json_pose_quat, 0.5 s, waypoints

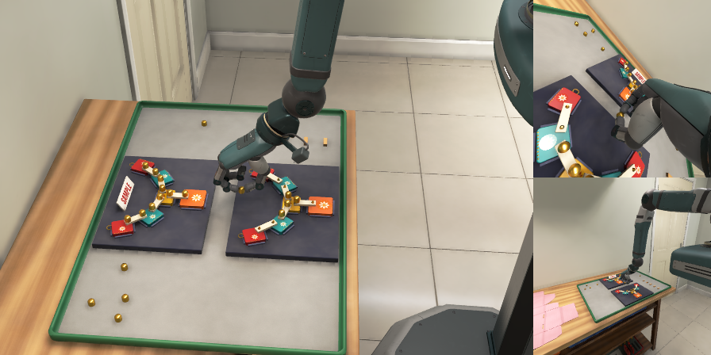R 578 71 53, 0 0 -100, 99 11 0, 2, tips 17 34 106, 18 57 108, 7 44 69. Base. Camera 429 1045 945, 8 -75 -66, -100 -10 -1
{"arm": {"position": [0.578, 0.071, 0.053], "rotation": [0.003, 0.665, 0.746, 0.000], "gripper": 0.002, "thumb": [0.017, 0.034, 0.106], "index": [0.018, 0.057, 0.108], "middle": [0.007, 0.044, 0.069]}, "base": [0.000, 0.000, 0.000]}

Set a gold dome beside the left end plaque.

{"arm": {"position": [0.539, 0.144, 0.040], "rotation": [0.001, 0.610, 0.793, -0.002], "gripper": 0.000, "thumb": [0.017, 0.036, 0.106], "index": [0.018, 0.055, 0.107], "middle": [0.007, 0.044, 0.068]}}
